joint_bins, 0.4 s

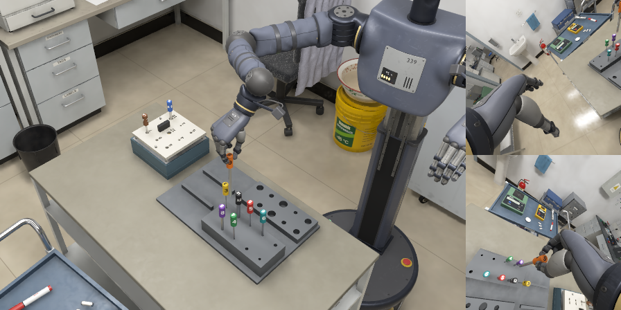R joints 82 42 -70 93 52 -88 63, 640 -235 1209, 0 0 -100, 96 -29 0, 5, tips 15 32 124, 16 59 126, 7 45 63, -10 43 55, -22 42 51. L joints 109 68 -75 122 88 -87 44, 458 256 1341, 0 0 -100, -98 19 0, 96, tips 15 12 123, 21 -106 124, 4 -106 125, -13 -107 122, -28 -104 102. Torso joints 853. Base. Camera 1413 362 2143, -58 -44 -69, -60 80 0

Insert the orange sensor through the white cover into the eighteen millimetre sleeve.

119 173 132 152 128 125 142 0 128 128 128 128 128 128 128 128 128 128 128 128 128 128 128 128 128 128 128 128 128 128 255 128 128 128 128 128 128 128 128 128 128 128 128 128 128 128 128 128 128 128
